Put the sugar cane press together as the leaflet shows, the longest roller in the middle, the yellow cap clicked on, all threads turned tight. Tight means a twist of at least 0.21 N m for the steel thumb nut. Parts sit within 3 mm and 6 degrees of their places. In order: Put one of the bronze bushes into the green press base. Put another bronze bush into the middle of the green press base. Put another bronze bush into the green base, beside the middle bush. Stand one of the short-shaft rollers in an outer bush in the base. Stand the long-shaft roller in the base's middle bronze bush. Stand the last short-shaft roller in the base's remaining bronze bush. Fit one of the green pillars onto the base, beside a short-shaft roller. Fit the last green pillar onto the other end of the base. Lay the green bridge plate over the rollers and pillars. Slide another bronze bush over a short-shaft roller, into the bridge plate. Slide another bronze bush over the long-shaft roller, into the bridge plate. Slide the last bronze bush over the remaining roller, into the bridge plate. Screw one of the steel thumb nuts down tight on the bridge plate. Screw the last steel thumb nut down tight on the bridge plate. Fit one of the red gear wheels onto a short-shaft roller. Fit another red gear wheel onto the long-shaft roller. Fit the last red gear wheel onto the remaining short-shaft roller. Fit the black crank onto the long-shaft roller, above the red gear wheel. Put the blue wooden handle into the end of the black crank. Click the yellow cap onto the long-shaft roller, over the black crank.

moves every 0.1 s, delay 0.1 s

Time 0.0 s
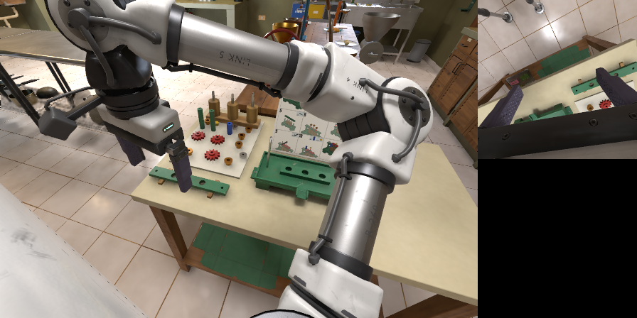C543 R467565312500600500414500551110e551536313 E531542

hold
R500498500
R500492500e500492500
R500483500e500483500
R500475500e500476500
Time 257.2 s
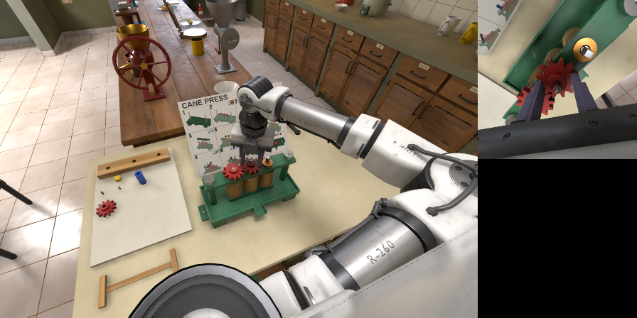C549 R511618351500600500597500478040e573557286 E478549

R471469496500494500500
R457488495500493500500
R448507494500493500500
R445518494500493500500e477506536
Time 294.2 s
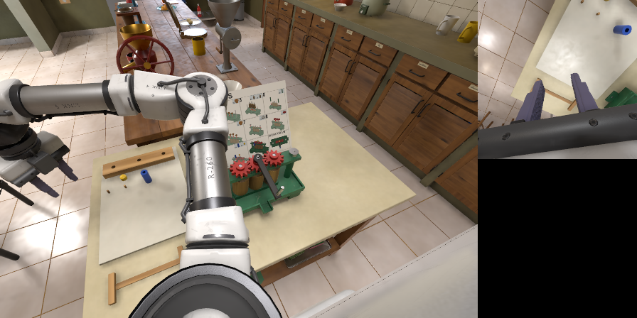C549 R395605321500600500540500592040e484553333 E478549

B500506500
B500504500
hold
hold
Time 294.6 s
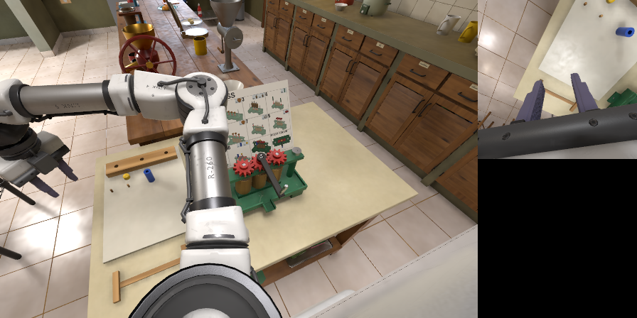C549 R395605321500600500540500592040e484553333 E478549

hold
hold
R504504510500498500500
R507510520500497500500
R512521532500495500500
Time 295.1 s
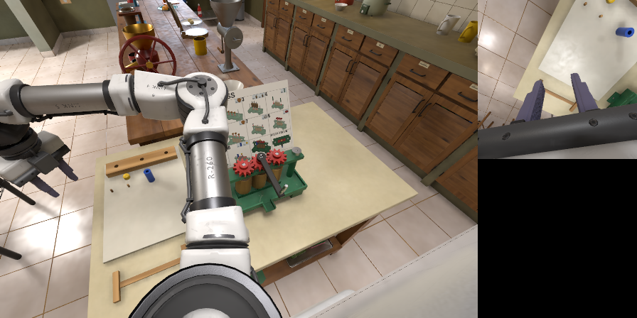C549 R395605322500600500539500592040e485554333 E478549

R514530538500494500500
R515536542500493500500
R515537542500493500500
R515538542501493500500
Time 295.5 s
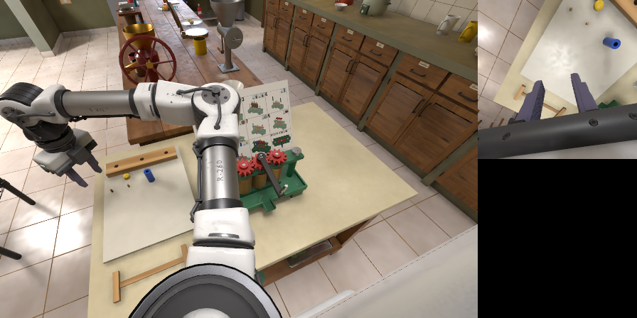C549 R401616336500600499531501595040e491560335 E478549

R515538542501493501500
R515538542501492500500
R515538542500492500500
R514537540500493500500
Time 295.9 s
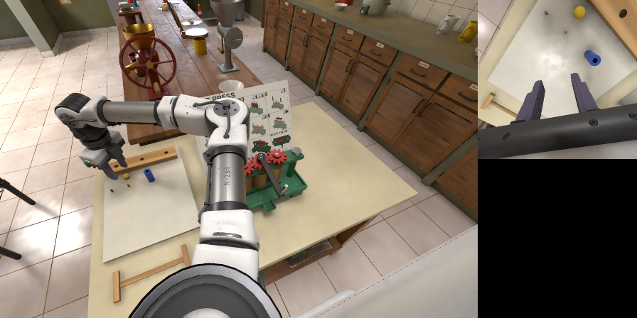C549 R407632353500600500521500598040e496569336 E478549

R513536537501494501500
R511531529501495500500
R507523520501496500500
R503512509
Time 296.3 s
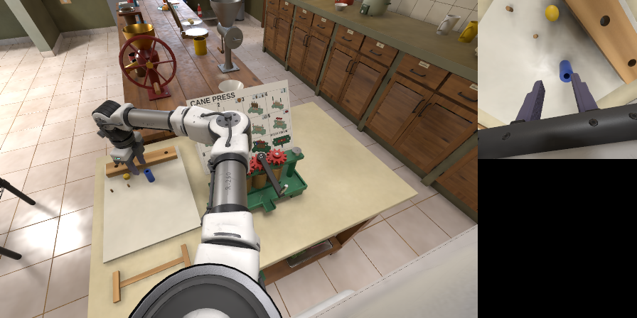C549 R413647368500600500512500599040e496577336 E478549

R501504503
hold
hold
R502506499
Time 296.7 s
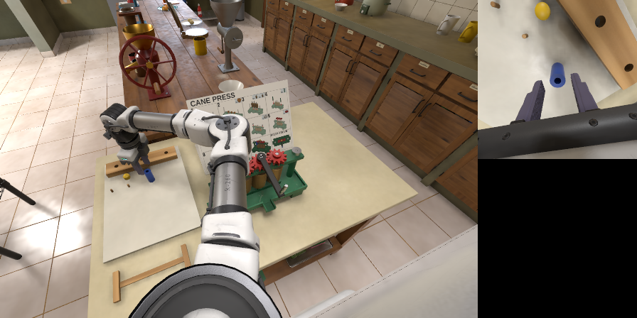C549 R414650370500600500510500599040e496578336 E478549

R504512499
R504518499
R502519500
R500516500
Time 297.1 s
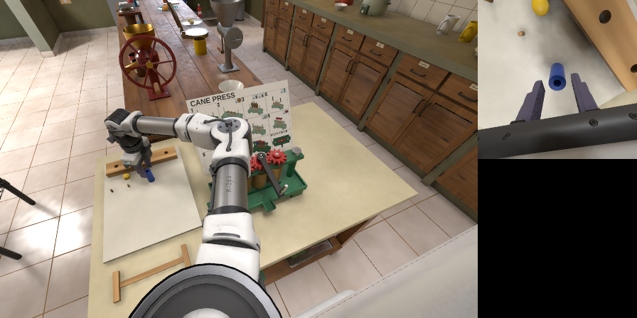C549 R415655370500600500510500599040e497580336 E478549

R499511500
R500506500
hold
hold
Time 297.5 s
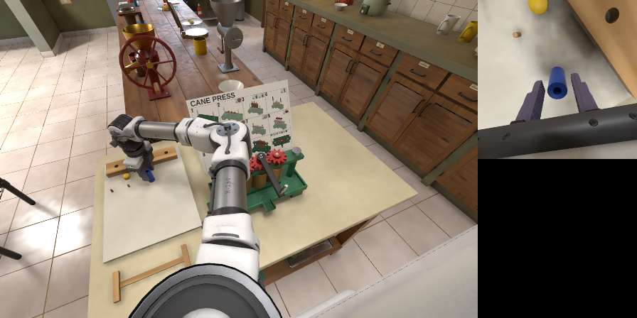C549 R415659370500600500510500599040e497583336 E478549

hold
R500500500500500500460
hold
hold
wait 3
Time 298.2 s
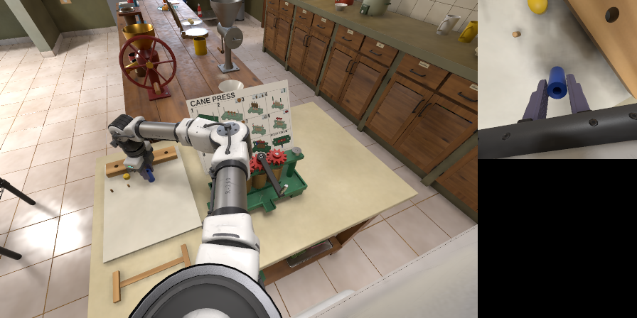C549 R415659370500600500510500599023e497583336 E478549

hold
hold
Re502506499
Re500513499
Re501518498
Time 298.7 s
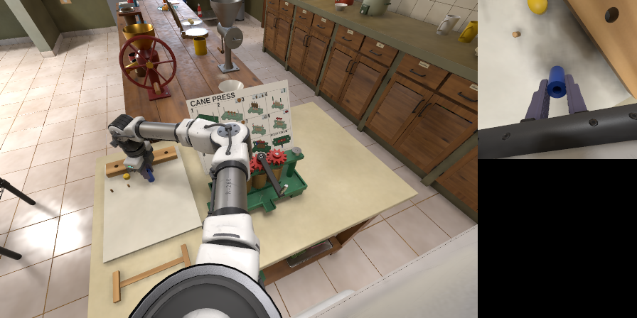C549 R415659370500600500510500599023e497584336 E478549

R500497500
R500485500
R504472499500499500500
R516463494501497500500
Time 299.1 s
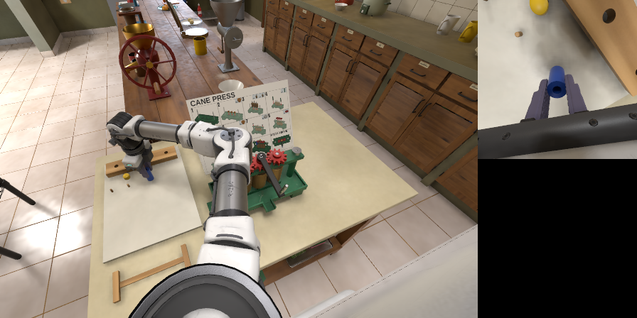C549 R415655370500600500510500599023e498587335 E478549

R529460489502496500500
R538460485502495500500
R542462484502494499500
R543463483502494499500
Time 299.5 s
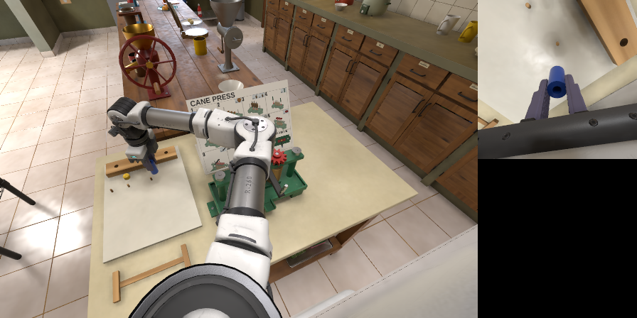C549 R427639365499600503504497600023e510579335 E478549

R543463483502494499500
R544464483502495500500
R545466483502495500500
R546468482502494500500
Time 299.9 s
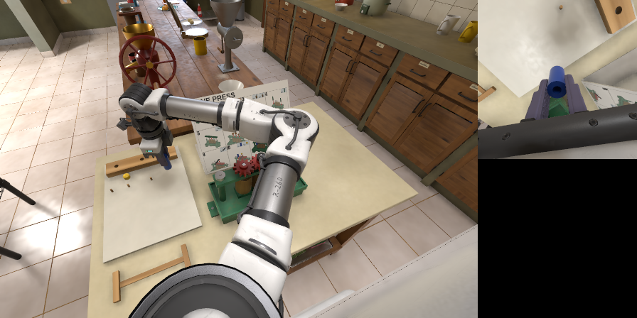C549 R444624359499600507496493600023e529570330 E478549

R547471481502494499500e545491474
R549474481502494499500e546494470
R551477481501494500500
R552481480501494500500
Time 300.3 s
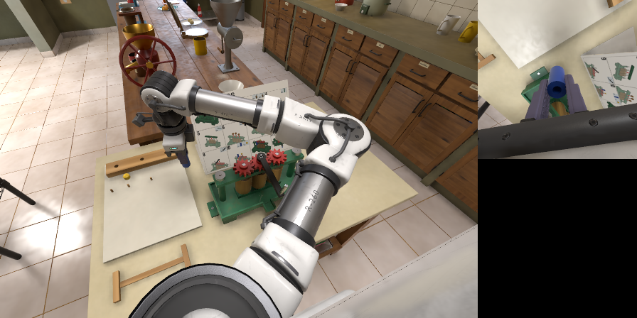C549 R463613351499599511488489599023e547566319 E478549

R553484479502495500500
R553486479502495500500
R553487480502494500500
R553488480502494500500
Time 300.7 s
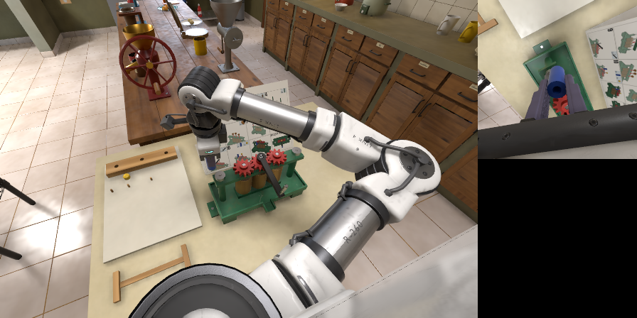C549 R485606343497599514480486597023e565566301 E478549

R554488479502495500500e533497438
R554488479502495500500e529496434
R553487479502494500500e523503436
R552488480501494501500e518515440
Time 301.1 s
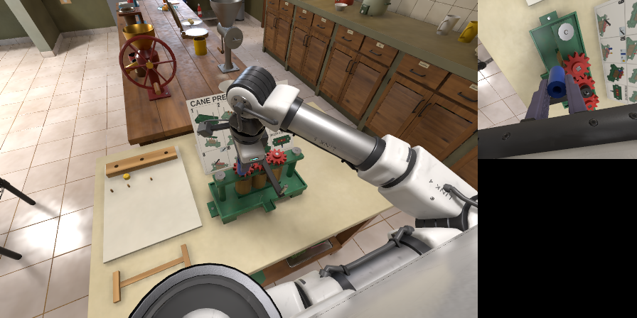C549 R507601334495598517473482595023e579566277 E478549

R552488480501494501500e512524447
R552490480502495501500e507528450
R547492482502495500500e504526457
R536498487501497500500e501527472
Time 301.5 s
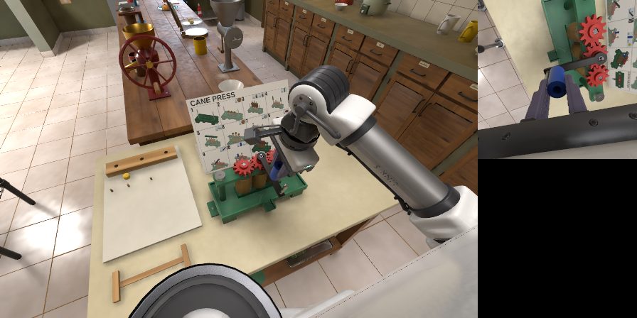C549 R528596326492598520466479591023e584574254 E478549

R522503492501498500500e498528489
R510505497e498519498
hold
hold
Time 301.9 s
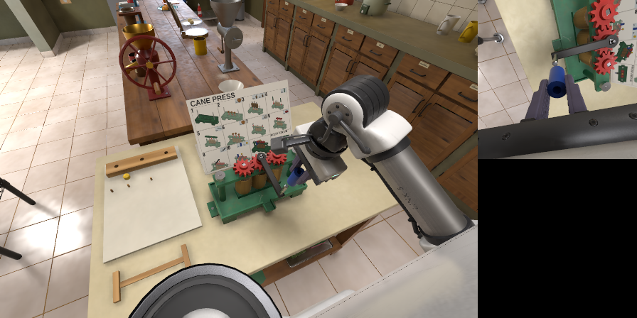C549 R536597323491597521463478590023e584585246 E478549

hold
R499501500
R497503499e499507503
R496504498501500500500e499512502
R496504498e498510504
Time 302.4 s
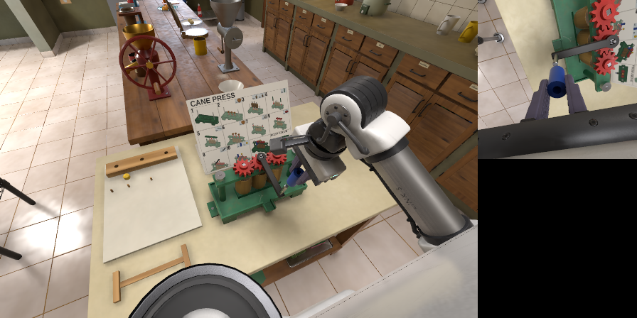C549 R535597322491597521463478590023e584586246 E478549

R496504498501500500500
R496504498
R496504498501500500500
R498504499
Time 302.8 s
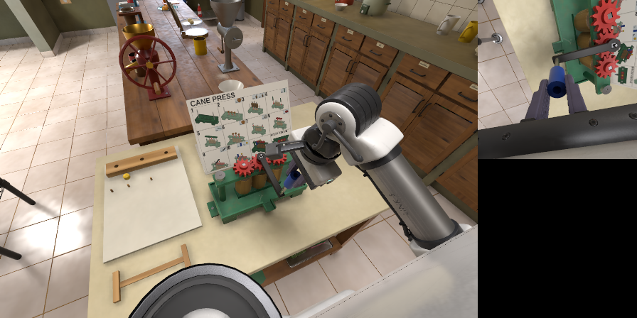C549 R534599322491597522463476590023e584589247 E478549

R499504501
R499504501
R499505501
R500506501
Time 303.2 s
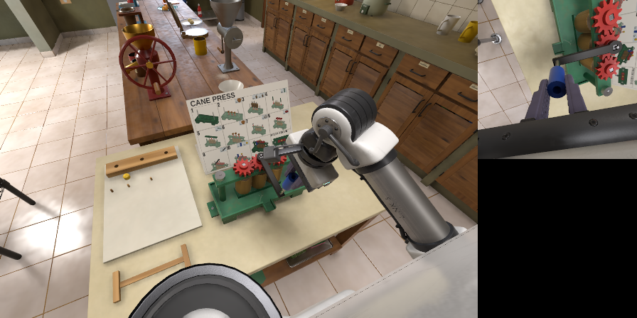C549 R533600322491597523463476590023e583590247 E478549

R500506502
R500506502
R499506501
R499505501
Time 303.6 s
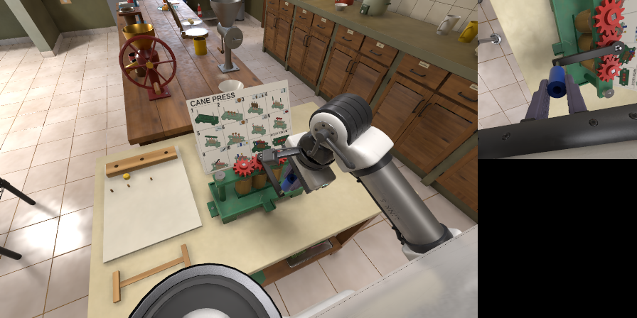C549 R533603322491597523463476590023e583592246 E478549

R500505501
R500506502
R500506502
R499506502
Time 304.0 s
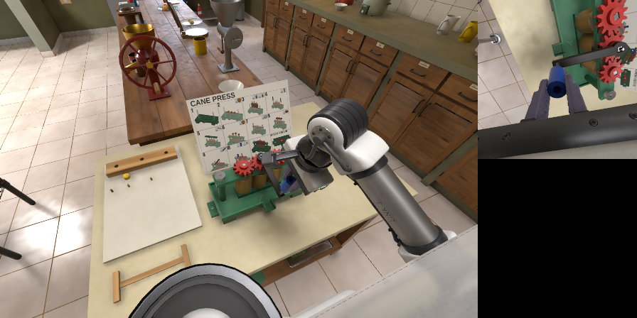C549 R533605323491597523463476590023e583594246 E478549

R499506501
R500506501
R500506501
R500506501
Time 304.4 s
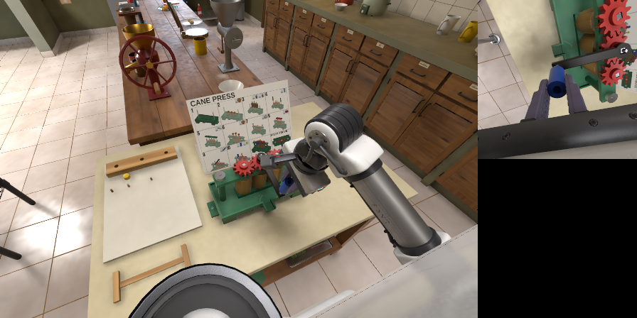C549 R532608323491597523463476590023e582595246 E478549

R499506501
R500506502
R500506502e498509502
R500506501e497512503
